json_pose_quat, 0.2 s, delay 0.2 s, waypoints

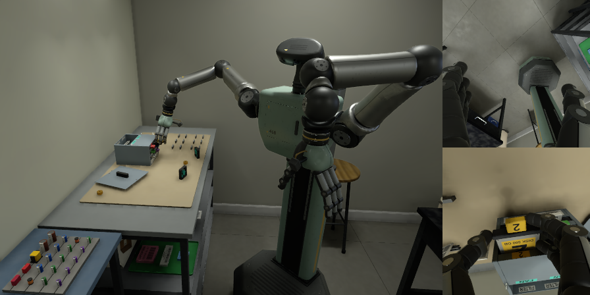R 290 -710 118, 20 -12 -97, 73 68 7, 70, tips 0 -43 145, 23 21 145, 0 45 147, -23 36 147. L 494 341 331, 0 0 -100, 0 -100 0, 126, tips 0 76 145, 23 -74 147, 0 -74 147, -23 -74 147. Base. Camera 1075 659 718, -62 -68 -39, -75 67 2
{"right": {"position": [0.290, -0.710, 0.118], "rotation": [0.118, 0.399, 0.909, -0.014], "gripper": 0.070, "thumb": [0.000, -0.043, 0.145], "index": [0.023, 0.021, 0.145], "middle": [0.000, 0.045, 0.147], "ring": [-0.023, 0.036, 0.147]}, "left": {"position": [0.494, 0.341, 0.331], "rotation": [0.000, -1.000, 0.000, 0.001], "gripper": 0.126, "thumb": [0.000, 0.076, 0.145], "index": [0.023, -0.074, 0.147], "middle": [0.000, -0.074, 0.147], "ring": [-0.023, -0.074, 0.147]}, "base": [0.000, 0.000, 0.000]}

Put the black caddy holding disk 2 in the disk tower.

{"right": {"rotation": [0.119, 0.400, 0.909, -0.014], "gripper": 0.079, "thumb": [0.000, -0.050, 0.145], "index": [0.023, 0.031, 0.145], "middle": [0.000, 0.051, 0.147], "ring": [-0.023, 0.045, 0.147]}, "left": {"position": [0.495, 0.341, 0.331], "rotation": [0.000, -1.000, 0.000, 0.000]}, "base": [0.000, -0.001, 0.000]}
